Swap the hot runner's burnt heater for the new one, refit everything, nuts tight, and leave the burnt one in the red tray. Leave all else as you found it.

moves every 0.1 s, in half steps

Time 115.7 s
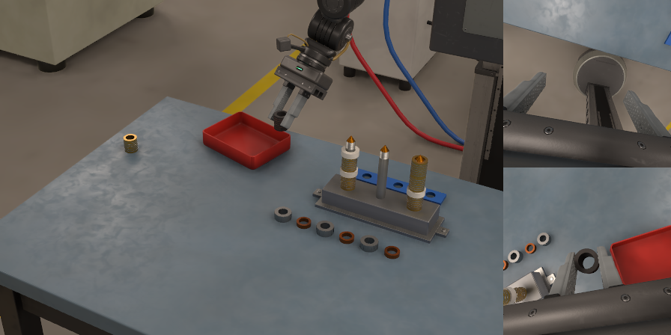C534 R511721621451577459436500577029e505628673 L662688590500600500411500545110e722607573

R439550587500516500500
R442548582500516500500e454568589
R447544575499512502500
R457536563499508502500e471566600
R470526547e481560592
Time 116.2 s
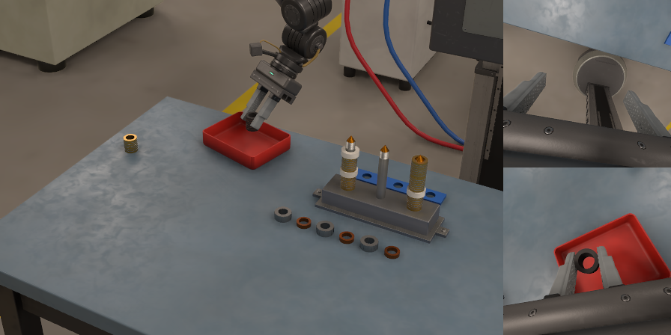C534 R496734641446576464445500584029e494646698 L662688590500600500411500545110e722607573

R482516529e491540566
R491508513e497520531
R498502503
hold
hold
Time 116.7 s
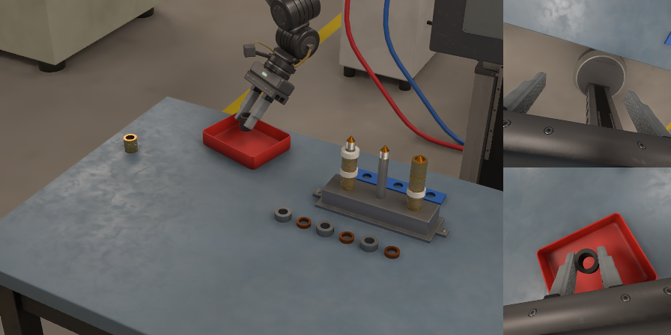C534 R494736645446576465446500584029e493651707 L662688590500600500411500545110e722607573

R500508500
R498518499e497520501
R498532499e494534501
R498542499e495544508
R498540499e498536511
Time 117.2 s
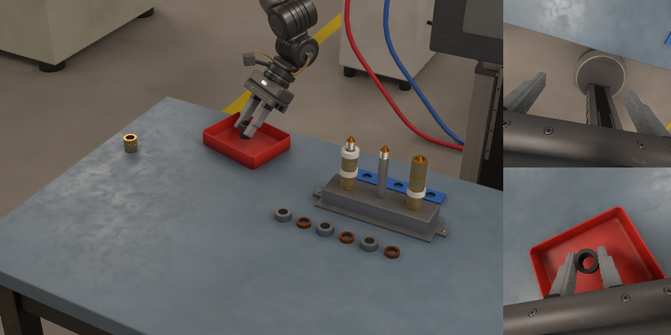C534 R493742645446576465446500584029e492657707 L662688590500600500411500545110e722607573

R499530502e498528511
R502516501e501522510
R502508501e499516509
Re501506506
R500502500500500500514
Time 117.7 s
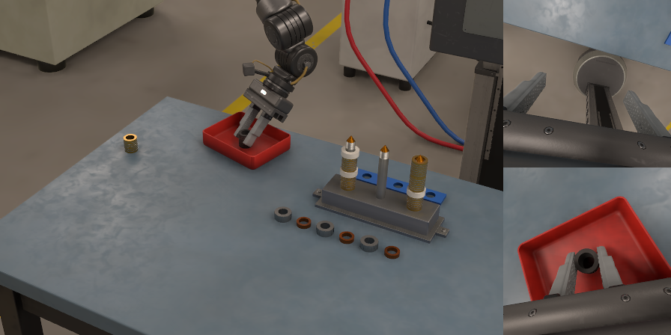C534 R493747645446576465446500584029e492662709 L662688590500600500411500545110e722607573

hold
hold
hold
hold
hold
R500488500
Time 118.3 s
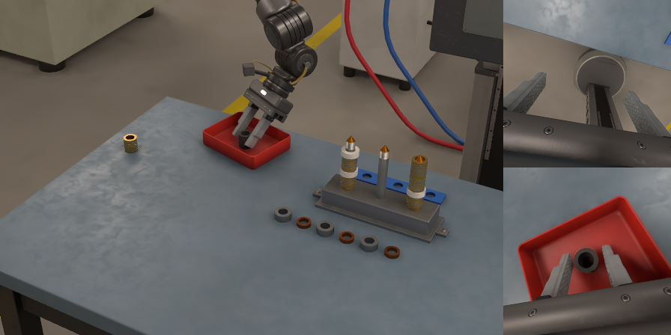C534 R493747645446576465446500584043e492663709 L662688590500600500411500545110e722607573

R500474500
R497452501
R491436499503502499500
R479430499503504499500
R468432498500506500509
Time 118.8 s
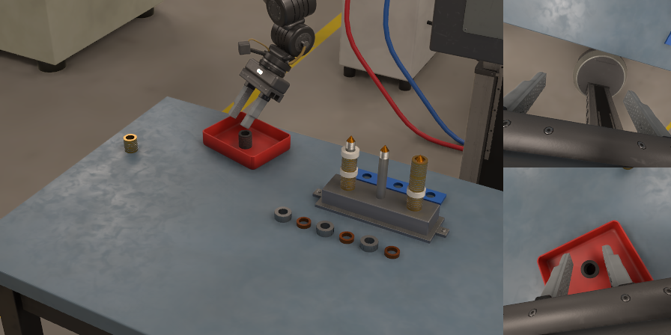C534 R490732645446577466447500585043e492656711 L662688590500600500411500545110e722607573

R453446498500506500500
R439460499500508500500
R426478497500508500500
R416496498500508500500
R404512497499508502500
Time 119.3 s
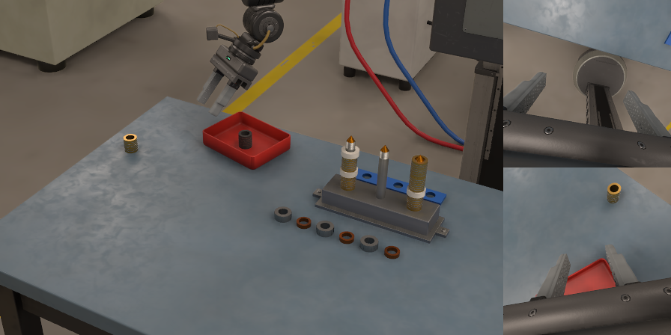C534 R472726644444577470453500588052e493656720 L662688590500600500411500545110e722607573

R400522497499510502500e501512513
R397528498499510502500e498504499
R398528496499508502500e497504491
R398530496499508502500
R401530498500510500500
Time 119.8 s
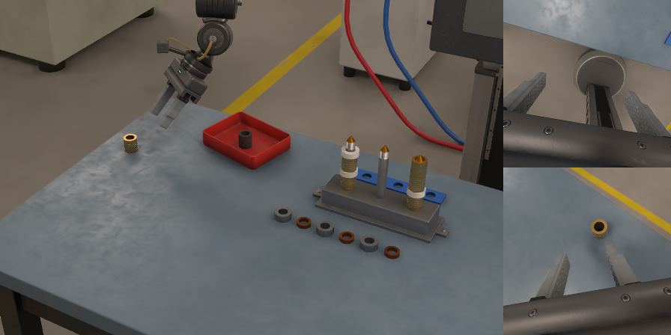C534 R445733643441577475461500592052e493659720 L662688590500600500411500545110e722607573

R411528497
R427522495499504502500
R447516497
R466510497
R484506499
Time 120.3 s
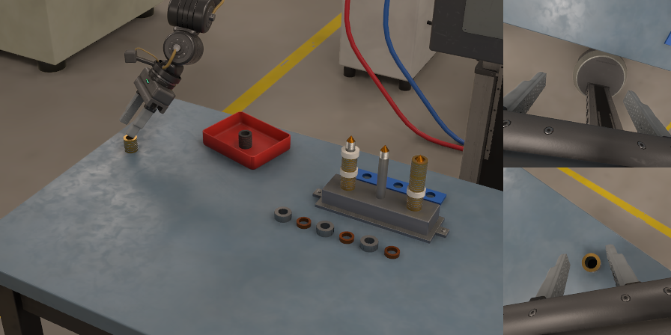C534 R430737643440577476464500593052e492660713 L662688590500600500411500545110e721607573

hold
hold
hold
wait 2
R500508500
R500518500
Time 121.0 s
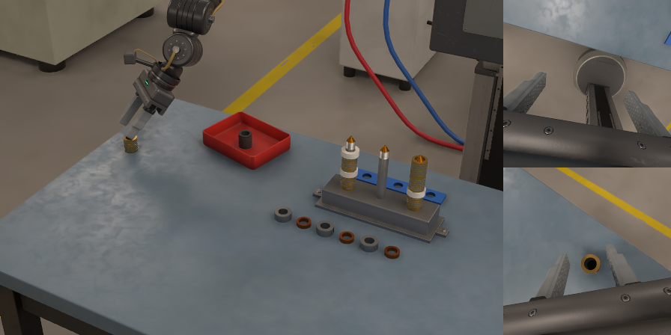C534 R429739643440576476464500593052e492661713 L662688590500600500411500545110e721607573

R500532500
R500540500
R499536502
R499528502
R500518500
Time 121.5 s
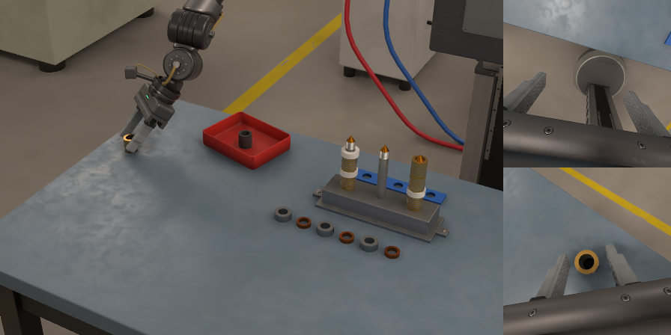C534 R429748643440577476464500593052e492664710 L662688590500600500411500545110e721607573

R501508498
hold
R502500501
R502500501500500500470
hold
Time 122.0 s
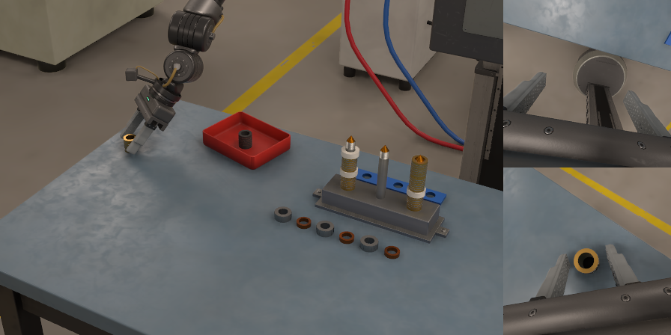C534 R429748643440576476464500593052e492664710 L662688590500600500411500545110e721607573

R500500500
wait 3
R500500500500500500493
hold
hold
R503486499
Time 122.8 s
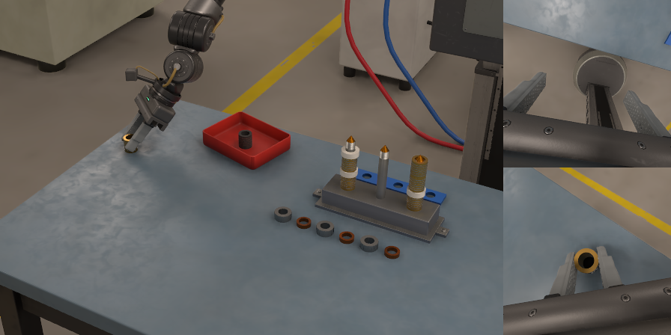C534 R429748643440577476464500593029e492665710 L662688590500600500411500545110e721607573

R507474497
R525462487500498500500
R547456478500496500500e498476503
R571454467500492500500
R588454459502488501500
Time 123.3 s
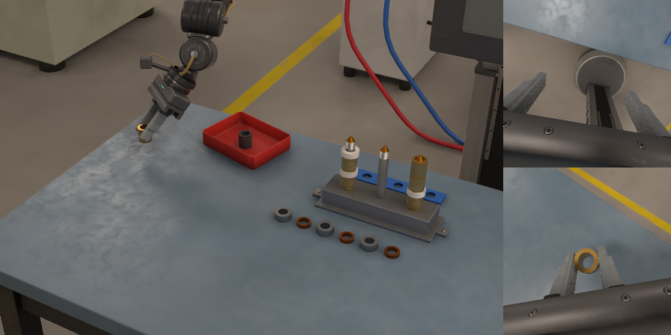C534 R438739638441576474460500592029e492660712 L662688590500600500411500545110e721607573

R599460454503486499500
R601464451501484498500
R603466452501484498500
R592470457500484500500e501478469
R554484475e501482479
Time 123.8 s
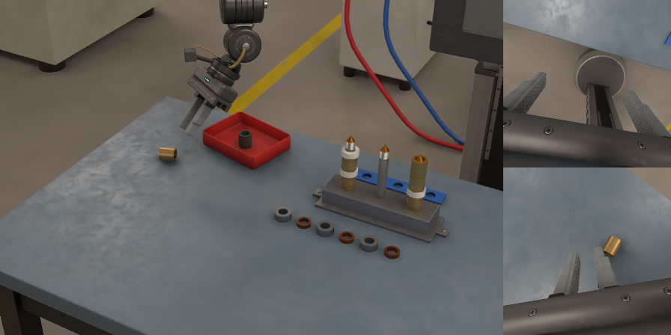C534 R465729626445576466447500585022e492655707 L662688590500600500411500545110e721607573

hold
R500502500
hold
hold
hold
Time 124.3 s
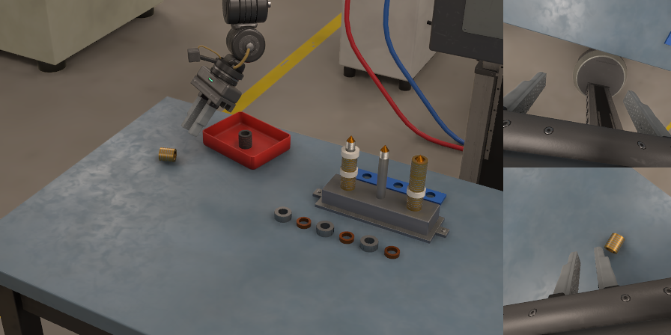C534 R466729626445577466447500585022e492654706 L662688590500600500411500545110e721607573

R492504502502498501500
R480510506505494503538
R477512509526478512500
R480510509545460522500
R484508506557450525500
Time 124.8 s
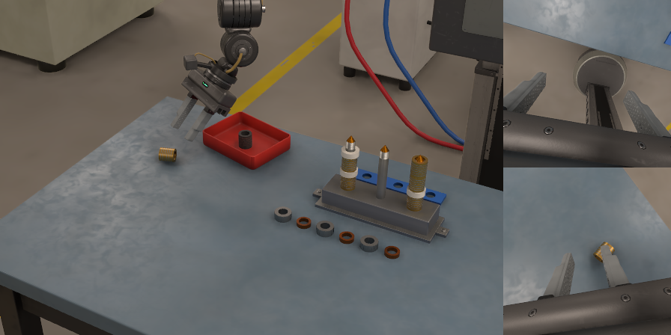C534 R461731627443577472433475570046e492654704 L662688590500600500411500545110e721607573

R486508507562448526500
R487506509563448524500e504494450
R486508510564450520500e505496451
R485508509566448516500
R486508507567448515500
